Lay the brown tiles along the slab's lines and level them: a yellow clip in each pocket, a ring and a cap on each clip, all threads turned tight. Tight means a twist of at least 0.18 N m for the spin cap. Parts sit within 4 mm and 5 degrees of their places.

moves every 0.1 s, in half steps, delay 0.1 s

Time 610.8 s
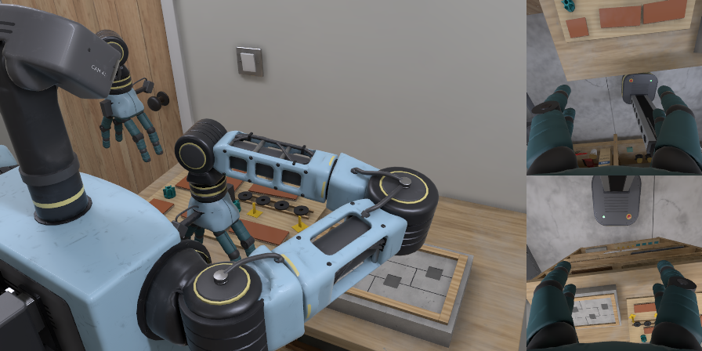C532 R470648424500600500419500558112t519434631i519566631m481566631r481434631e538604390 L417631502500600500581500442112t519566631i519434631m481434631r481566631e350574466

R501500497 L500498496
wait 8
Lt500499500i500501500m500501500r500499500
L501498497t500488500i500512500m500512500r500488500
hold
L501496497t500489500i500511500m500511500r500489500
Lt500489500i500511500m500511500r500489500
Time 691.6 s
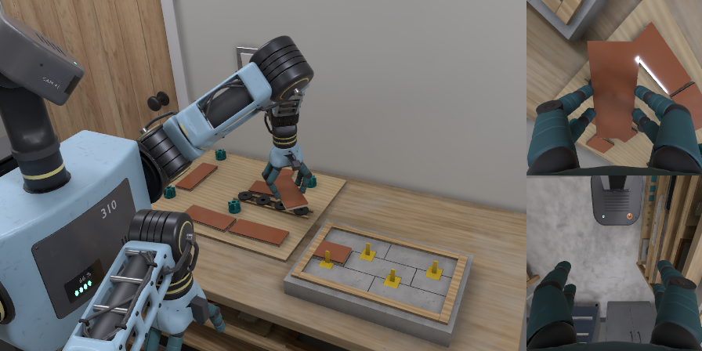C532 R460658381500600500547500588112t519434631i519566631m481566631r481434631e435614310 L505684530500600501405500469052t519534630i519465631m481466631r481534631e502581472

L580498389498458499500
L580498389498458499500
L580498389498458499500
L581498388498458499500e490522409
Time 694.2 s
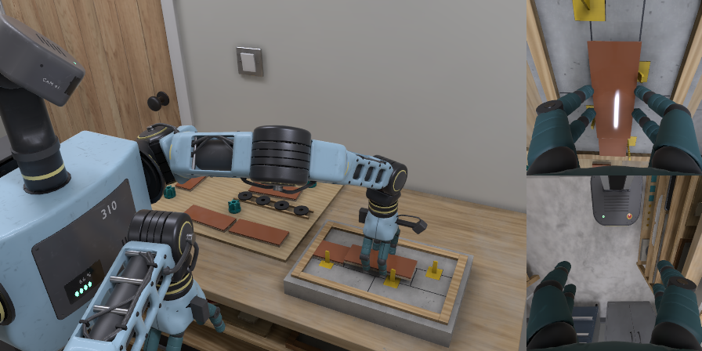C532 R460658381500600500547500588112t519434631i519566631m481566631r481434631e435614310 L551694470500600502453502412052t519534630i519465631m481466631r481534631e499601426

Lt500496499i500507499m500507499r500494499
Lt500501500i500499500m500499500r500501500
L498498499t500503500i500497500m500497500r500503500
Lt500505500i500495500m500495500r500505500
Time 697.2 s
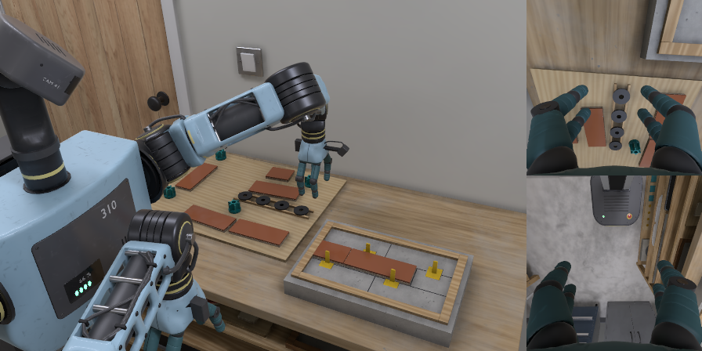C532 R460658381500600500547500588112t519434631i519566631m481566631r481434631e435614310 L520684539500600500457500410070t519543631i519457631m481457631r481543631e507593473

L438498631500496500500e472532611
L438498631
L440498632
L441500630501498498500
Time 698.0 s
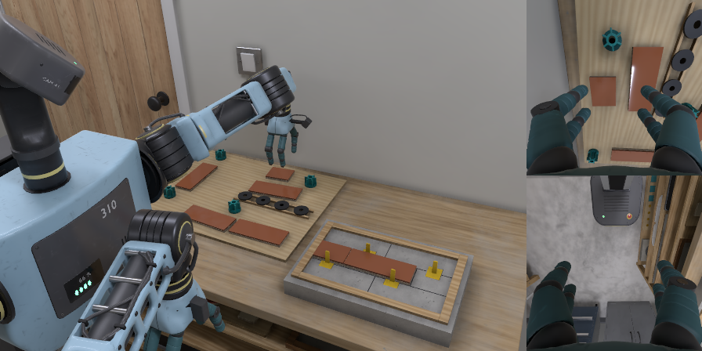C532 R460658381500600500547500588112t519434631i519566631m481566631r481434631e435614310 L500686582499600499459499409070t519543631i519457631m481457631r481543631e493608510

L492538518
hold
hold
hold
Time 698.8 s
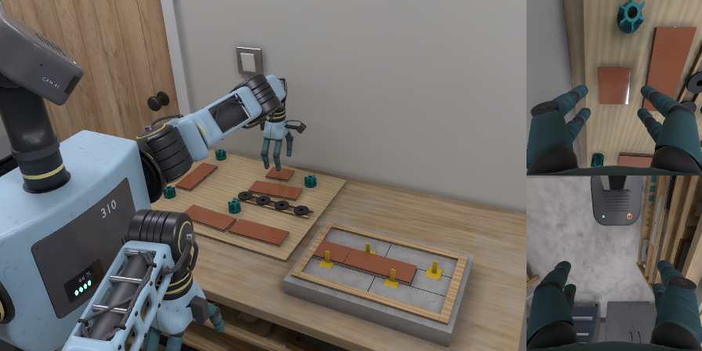C532 R460658381500600500547500588112t519434631i519566631m481566631r481434631e435614310 L498693588500600500460500408070t519543631i519457631m481457631r481543631e487614516

L501546498
L498544499
L498538499
L497524498
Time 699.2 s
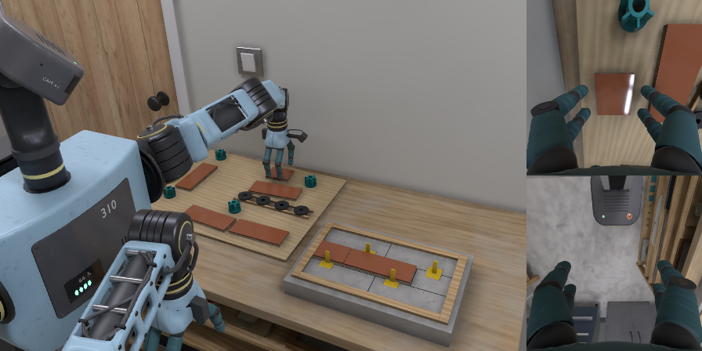C532 R460658381500600500547500588112t519434631i519566631m481566631r481434631e435614310 L498701588499600500460500408070t519543631i519457631m481457631r481543631e484617519

hold
L497502498
Lt500494500i500506500m500506500r500494500
Lt500488500i500512500m500512500r500488500
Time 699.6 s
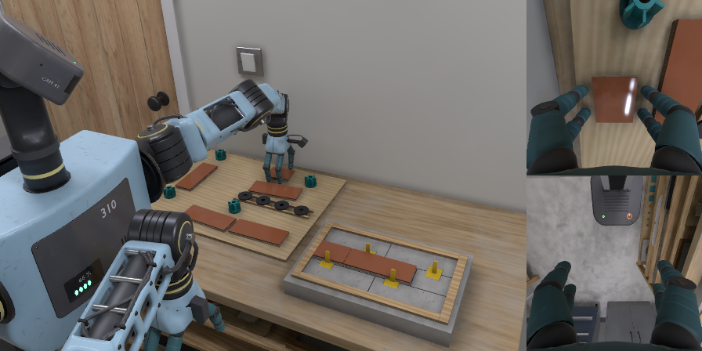C532 R460658381500600500547500588112t519434631i519566631m481566631r481434631e435614310 L498704588500600500460500408070t519543631i519457631m481457631r481543631e482618520

Li500512500r500488500
Lt500498500i500504500m500504500r500496500
Lt500493498i500512498m500512498r500488498
Lt500487498i500521496m500521496r500479496
Lt500485496i500524494m500524494r500476494
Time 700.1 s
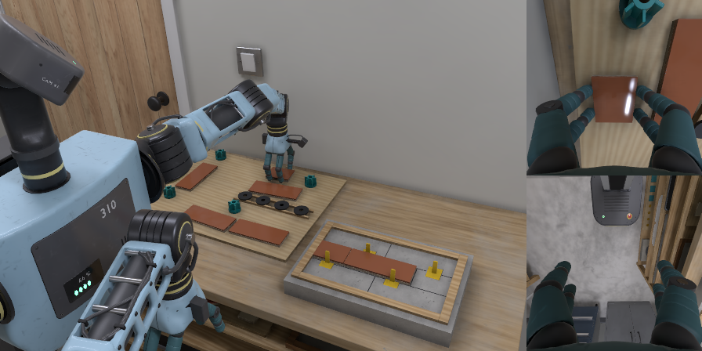C532 R460658381500600500547500588112t519434631i519566631m481566631r481434631e435614310 L498704588500600500460500408055t519536631i519465631m481465631r481535631e482618520

Lt500486498
Lr500477495
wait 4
L496498495
L497498494
hold
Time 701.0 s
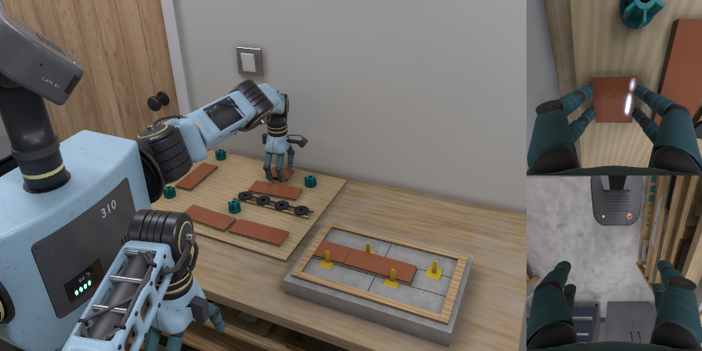C532 R460658381500600500547500588112t519434631i519566631m481566631r481434631e435614310 L498705588500600500460500408052t519534631i519465631m481465631r481534631e482618520

L498498496
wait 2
L497470498
L498438496
L504402486e541452469
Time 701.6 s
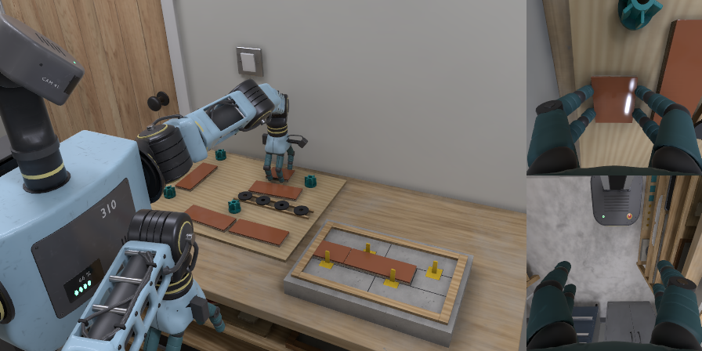C532 R460658381500600500547500588112t519434631i519566631m481566631r481434631e435614310 L498704588500600500460500408052t519534631i519466631m481466631r481534631e483618519

L513384470
L531402439
L548434410
L562470386500502500500
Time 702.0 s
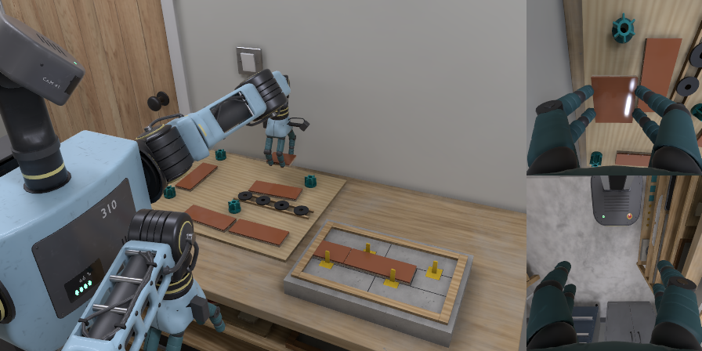C532 R460658381500600500547500588112t519434631i519566631m481566631r481434631e435614310 L500688584500600500460500408052t519534631i519466631m481466631r481534631e492608511

L568488375
L570496372
L570498372497502501500e539466398
L570498372e530470400
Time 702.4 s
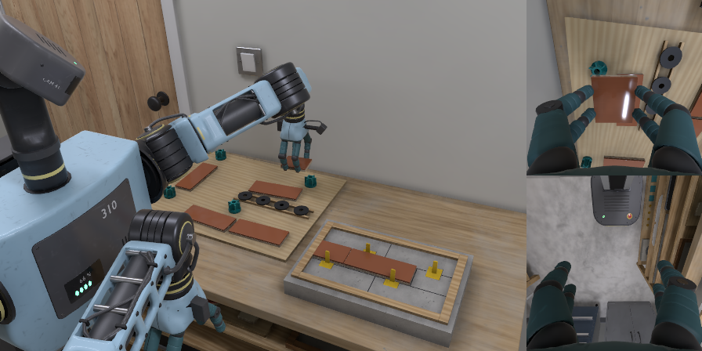C532 R460658381500600500547500588112t519434631i519566631m481566631r481434631e435614310 L512684565501600501459501409052t519534631i519466631m481466631r481534631e503600494

L568498371497504501500e523474400
L570500372e519484400
L571500370e512486400
L571500370498502499500
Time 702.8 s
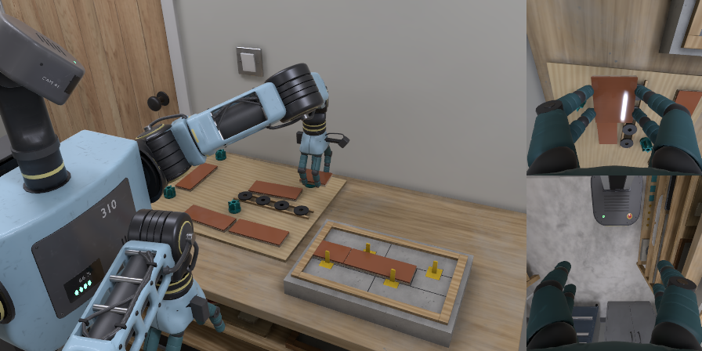C532 R460658381500600500547500588112t519434631i519566631m481566631r481434631e435614310 L524684544500600501458501409052t519534631i519466631m481466631r481534631e507596476

L570498372
L567498372500502500500
L569498373e495504414
L569498373497504501500
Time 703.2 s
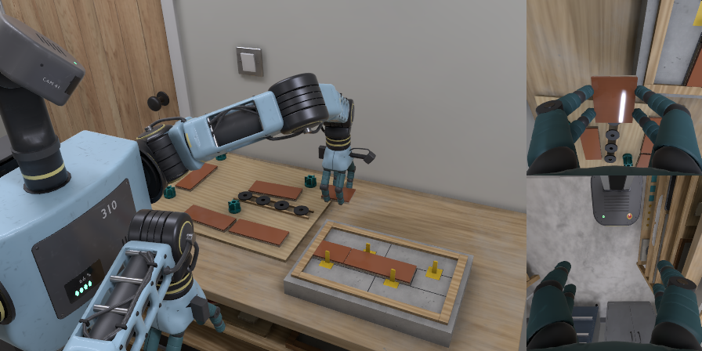C532 R460658381500600500547500588112t519434631i519566631m481566631r481434631e435614310 L537684523501600501457501410052t519534631i519466631m481466631r481534631e508594460

L571496374
L568496375498504499500
L569498373e486514436
L569498373
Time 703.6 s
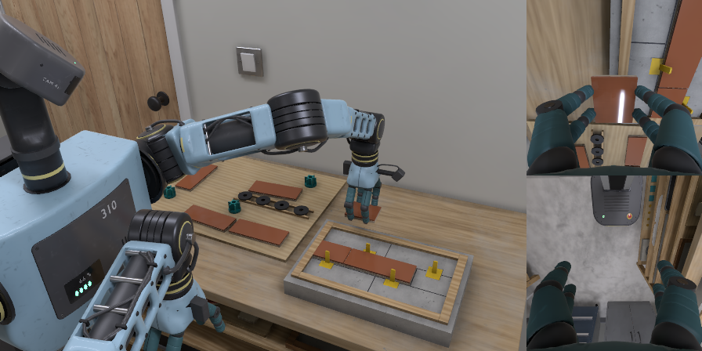C532 R460658381500600500547500588112t519434631i519566631m481566631r481434631e435614310 L549684502500600500455500411052t519534631i519466631m481466631r481534631e507596446

L569498373498502499500
L569496373
L568496375498502499500e494532466
L568496375e497530477
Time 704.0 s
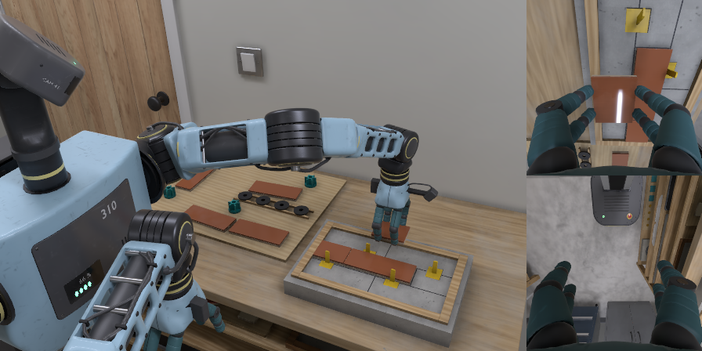C532 R460658381500600500547500588112t519434631i519566631m481566631r481434631e435614310 L561684481500600500454500411052t519534631i519466631m481466631r481534631e504600437

L565498380501502498500e504534489
L554506399
L541512425499502497500
L522510457498502499500
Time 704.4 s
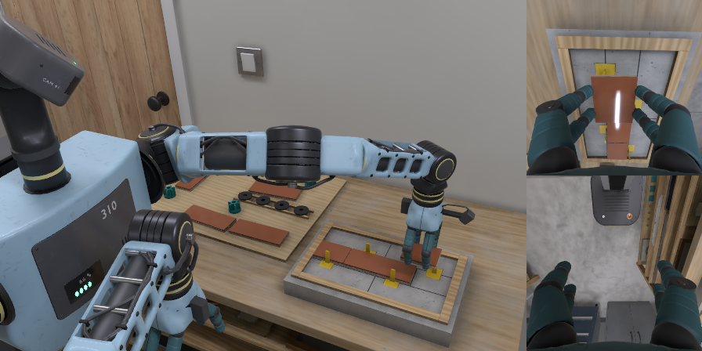C532 R460658381500600500547500588112t519434631i519566631m481566631r481434631e435614310 L571684463500600501454501411052t519534631i519466631m481466631r481534631e504605434

hold
hold
L497498501
hold
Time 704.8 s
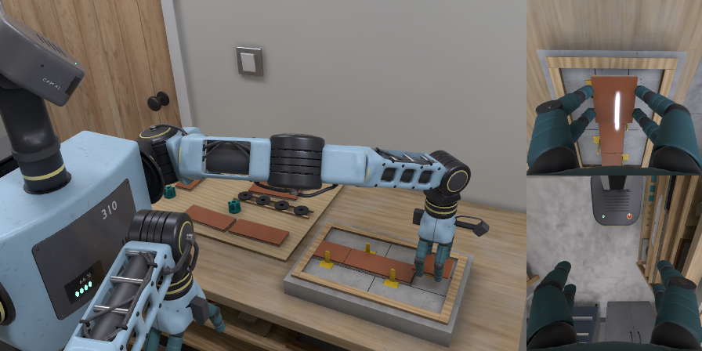C532 R460658381500600500547500588112t519434631i519566631m481566631r481434631e435614310 L576686455500600500453500412052t519534631i519466631m481466631r481534631e505608434

hold
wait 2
L498496503
hold
hold
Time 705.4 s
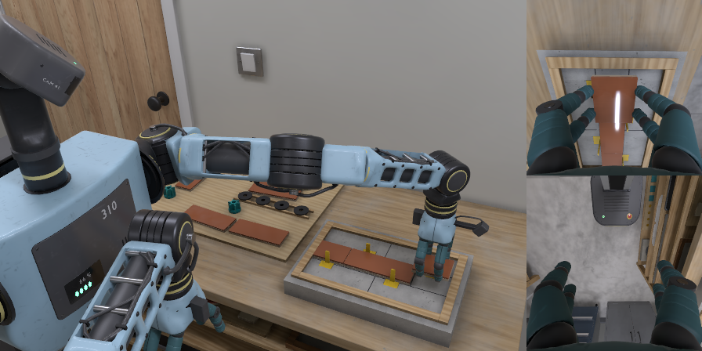C532 R460658381500600500547500588112t519434631i519566631m481566631r481434631e435614310 L576686455500600500453500412052t519534631i519466631m481466631r481534631e505608435

hold
hold
L497514498
L498530499
L497540501
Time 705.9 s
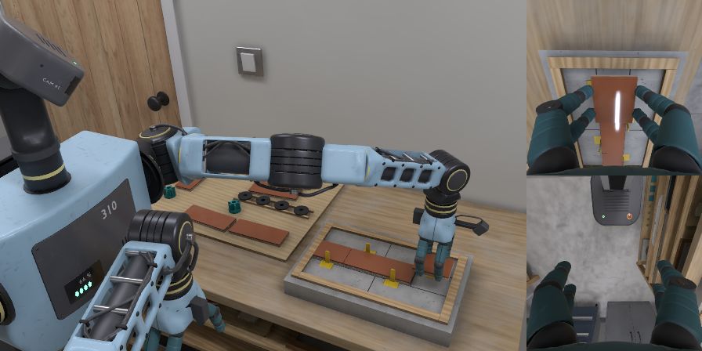C532 R460658381500600500547500588112t519434631i519566631m481566631r481434631e435614310 L576686456500600500453500412052t519534631i519466631m481466631r481534631e505608435

L498538503
L498532503
L498526503500500500500
L497520501
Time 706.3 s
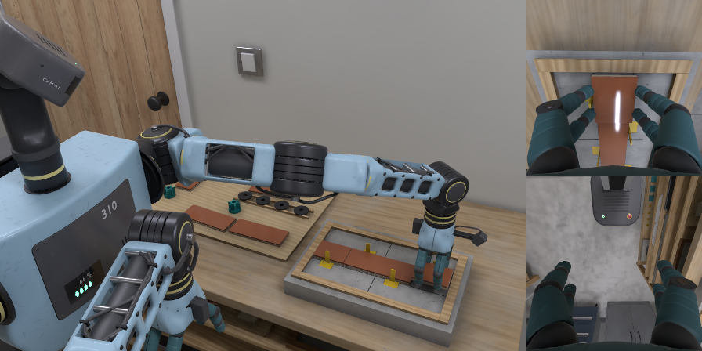C532 R460658381500600500547500588112t519434631i519566631m481566631r481434631e435614310 L576693456500600500453500412052t519534631i519466631m481466631r481534631e506613436

L496516500t500490499i500518497m500518497r500482497
L497510498t500497499i500506499m500506499r500494499
Lt500501500i500499500m500499500r500501500
Lt500503500i500497500m500497500r500503500
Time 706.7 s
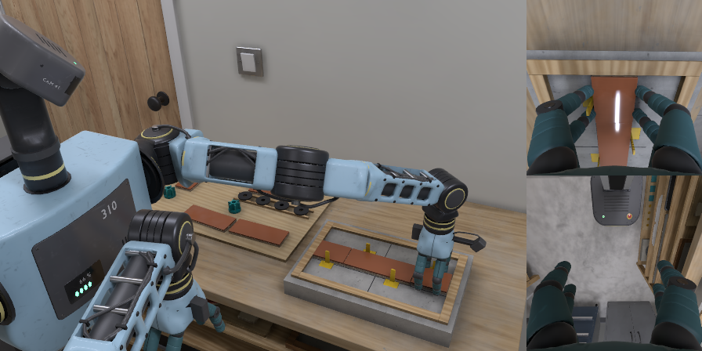C532 R460658381500600500547500588112t519434631i519566631m481566631r481434631e435614310 L576697456500600500453500412053t519535631i519465631m481465631r481535631e506615437

Lt500505500i500495500m500495500r500505500
Lt500506500i500494500m500494500r500506500
Lt500504500i500496500m500496500
Lr500502500
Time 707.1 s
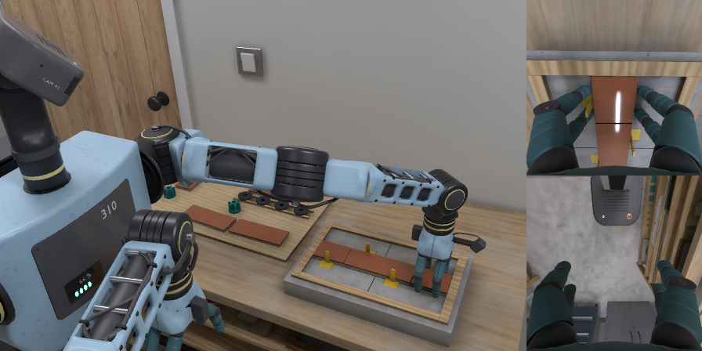C532 R460658381500600500547500588112t519434631i519566631m481566631r481434631e435614310 L576697456500600500453500412062t519540631i519461631m481461631r481539631e507615437

hold
hold
L497478501t500502500i500498500m500498500r500502500
L497456501
L495436501e499462497
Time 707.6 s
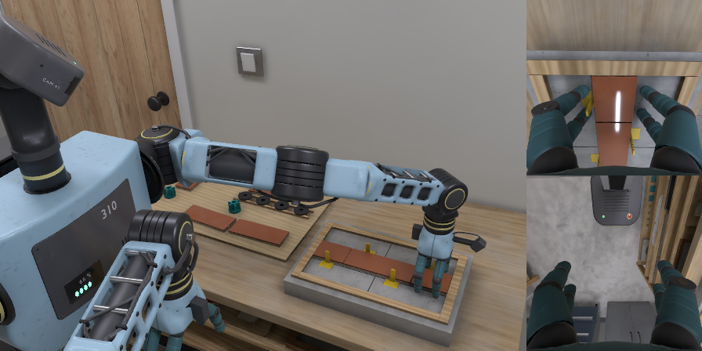C532 R460658381500600500547500588112t519434631i519566631m481566631r481434631e435614310 L576695456500600500453500412067t519542631i519459631m481459631r481542631e506615437

L491432504
L467444518
L442462536
L412480555
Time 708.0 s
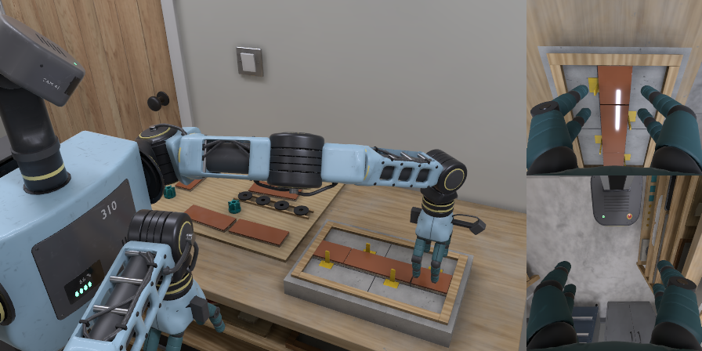C532 R460658381500600500547500588112t519434631i519566631m481566631r481434631e435614310 L574685458500600500453500412069t519543631i519458631m481458631r481543631e505608435

L393490569e470444471
L380496576
L376498578
L373500579e480456495
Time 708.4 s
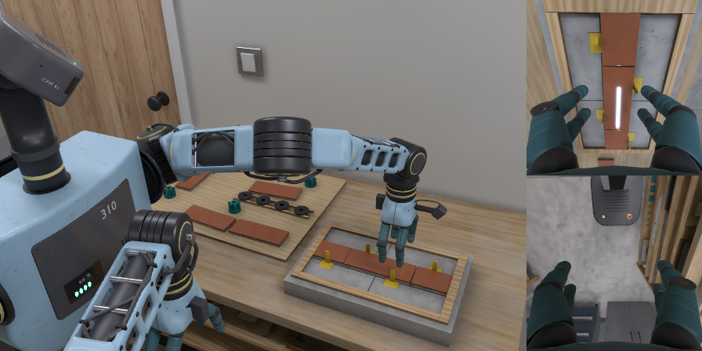C532 R460658381500600500547500588112t519434631i519566631m481566631r481434631e435614310 L560684467501600500453500412069t519543631i519458631m481458631r481543631e500598429

L375500580e485460505
L375500580e491460516
L377500581501498503500e497464521
L377500581e503468532
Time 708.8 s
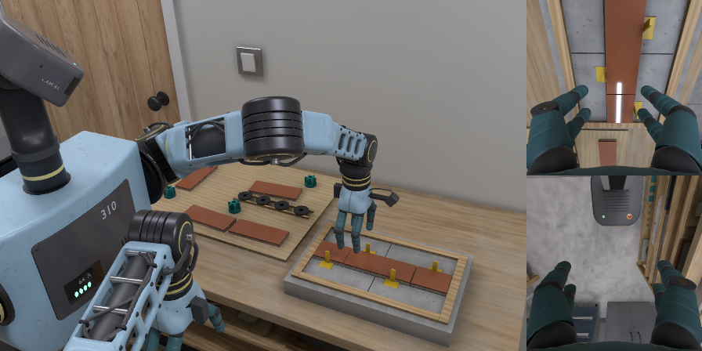C532 R460658381500600500547500588112t519434631i519566631m481566631r481434631e435614310 L537684482501600500453500412069t519543631i519458631m481458631r481543631e497590429

L377500581e506470538
L376500578e508472546
L376500578e512474555
L376500578
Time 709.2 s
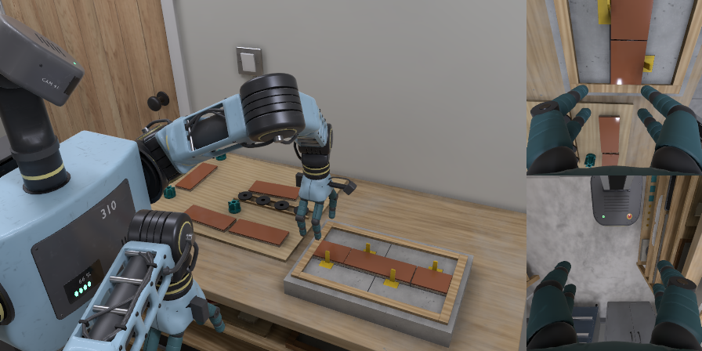C532 R460658381500600500547500588112t519434631i519566631m481566631r481434631e435614310 L517684495501600499453500412069t519543631i519458631m481458631r481543631e497584436

L378502579
L384512576
L396526567
L426542547e522512582
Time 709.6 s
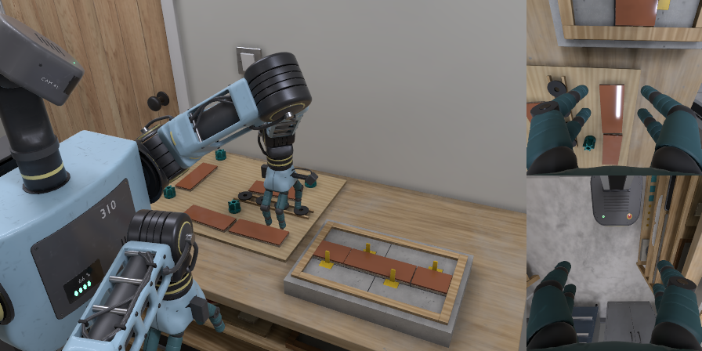C532 R460658381500600500547500588112t519434631i519566631m481566631r481434631e435614310 L499684506501600499453500412069t519543631i519458631m481458631r481543631e500580448

L453552528
L480540511
hold
L496506500
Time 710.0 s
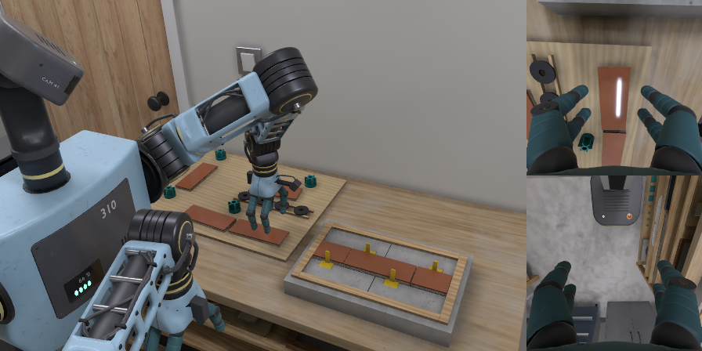C532 R460658382500600500547500588112t519434631i519566631m481566631r481434631e435614310 L490692512500600499453499412069t519543631i519458631m481457631r481543631e503583460

hold
hold
hold
L500514500
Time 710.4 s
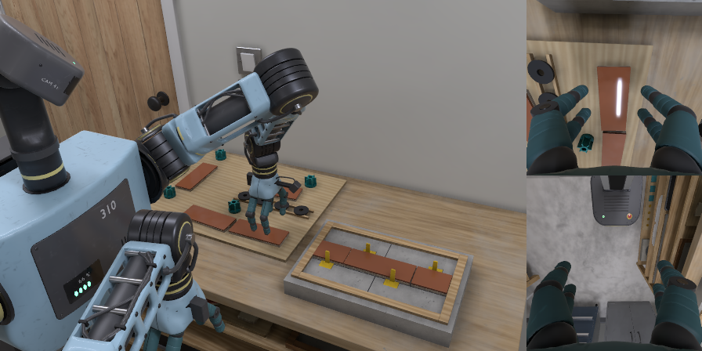C532 R460658381500600500547500588112t519434631i519566631m481566631r481434631e435614310 L490693512500600500453500412069t519543631i519457631m481457631r481543631e503583461

L500530500501498498500
L500542500
L499544502
L497544501
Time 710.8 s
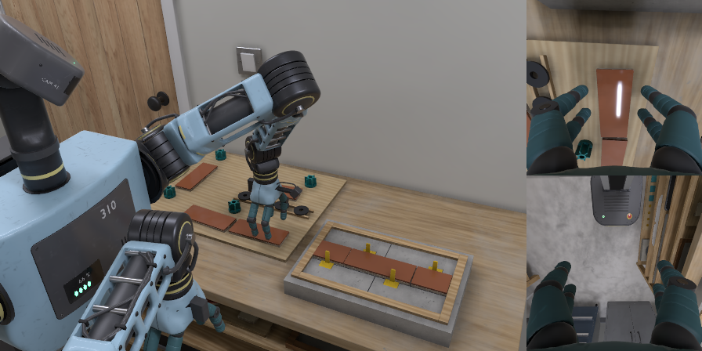C532 R460658381500600500547500588112t519434631i519566631m481566631r481434631e435614310 L490698512500600500454500411069t519543631i519457631m481457631r481543631e504585463

L497538498
L497526498
L497512498
hold
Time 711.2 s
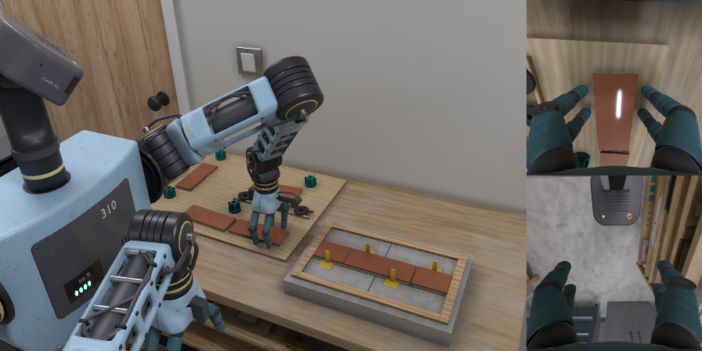C532 R460658381500600500547500588112t519434631i519566631m481566631r481434631e435614310 L490704513500600500454500411069t519543631i519458631m481457631r481543631e506589467

Lt500493500i500506500m500506500r500494500
Lt500487500i500512500m500512500r500488500
Li500512500m500512500r500488500
Lt500496500i500507500m500507500r500493500
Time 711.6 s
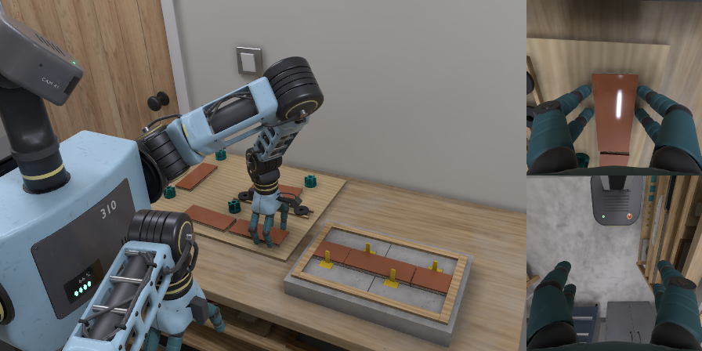C532 R460658381500600500547500588112t519434631i519566631m481566631r481434631e435614310 L490704512500600500454500411056t519535631i519464631m481464631r481536631e506590468

Lt500492499i500515498m500515498r500486498
Lt500485497i500525494m500525494r500476494
Lt500484496i500527493m500526493r500475493
Li500525494r500475494
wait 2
L497474501
L498446499
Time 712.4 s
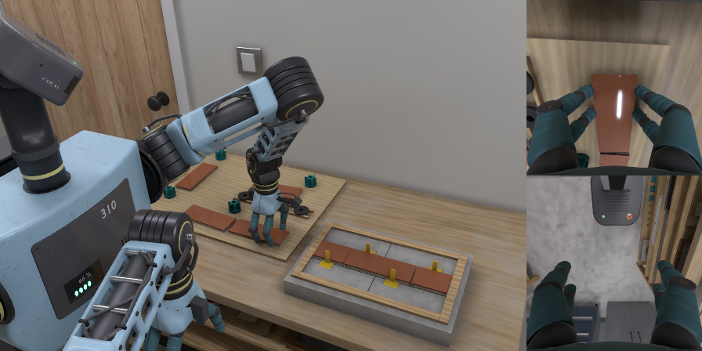C532 R460658381500600500547500588112t519434631i519566631m481566631r481434631e435614310 L490704512500600500454500411052t519534630i519466631m481466631r481534631e506590468

L502412497
L512394491
L541404477
L572428463
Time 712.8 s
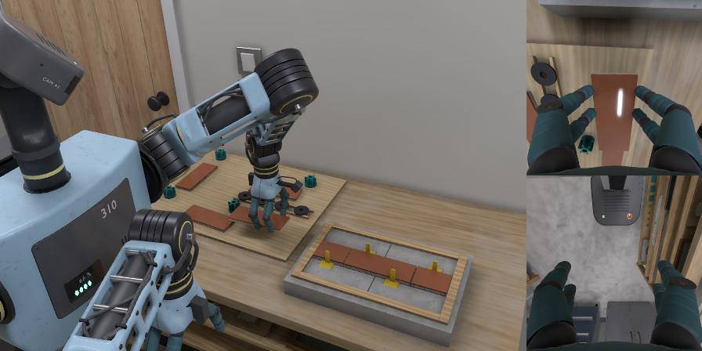C532 R460658382500600500547500588112t519434631i519566631m481566631r481434631e435614310 L491693512501600500454501411052t519534630i519466631m481466631r481534631e503583460

L595460444500502500500
L600482431e480506419
L591494414e474508420
L582496402e470508420
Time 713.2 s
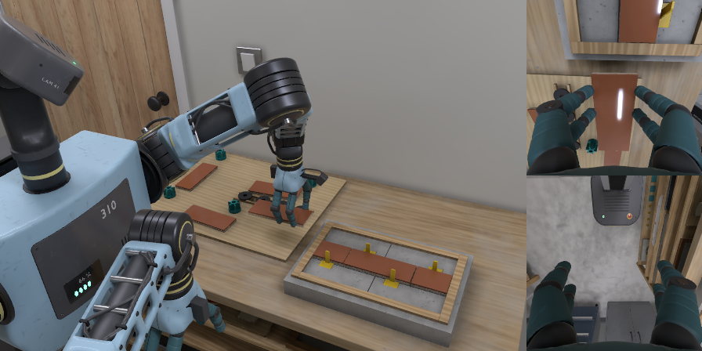C532 R460658381500600500547500588112t519434631i519566631m481566631r481434631e435614310 L507684503500600501454501411052t519534630i519466631m481466631r481534631e499581444

L572496392
L568496387
L565498385499502497500
L565498385
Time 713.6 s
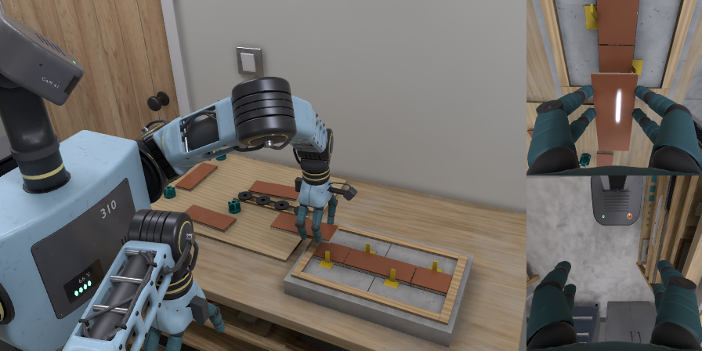C532 R460658381500600500547500588112t519434631i519566631m481566631r481434631e435614310 L520683485500600501453501411052t519534630i519466631m481466631r481534631e494583431

L564498387e461518443
L561500392e469512459
L549506411e482502483
L538512434499500497500e493502492
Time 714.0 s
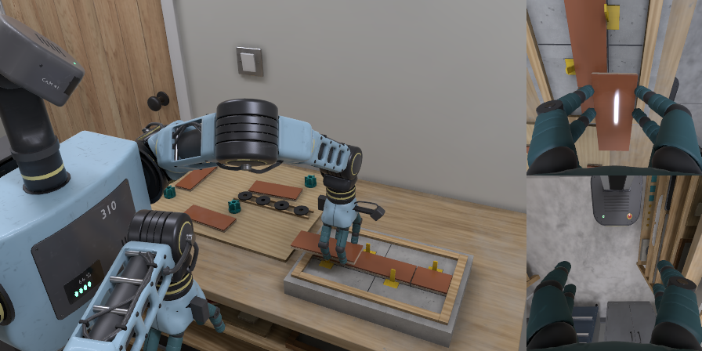C532 R460658381500600500547500588112t519434631i519566631m481566631r481434631e435614310 L531684467501600501453501412052t519534630i519466631m481466631r481534631e487586420

L521510464e499502497
Le502500501
L500500496
hold
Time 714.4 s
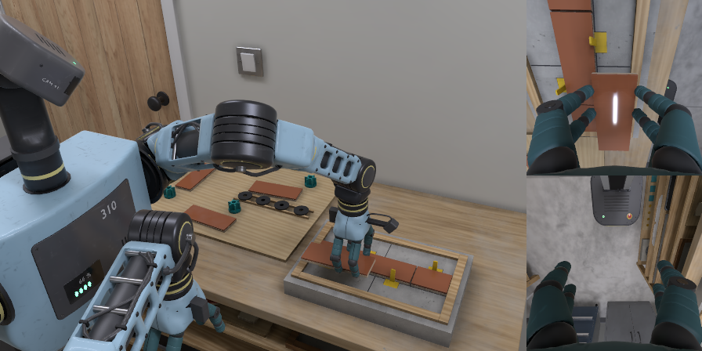C532 R460658381500600500547500588112t519434631i519566631m481566631r481434631e435614310 L535685461502600501453502412052t519534630i519466631m481466631r481534631e486587419

hold
hold
L497510501501500503500
L498522499501502505500
L497530501500502500500
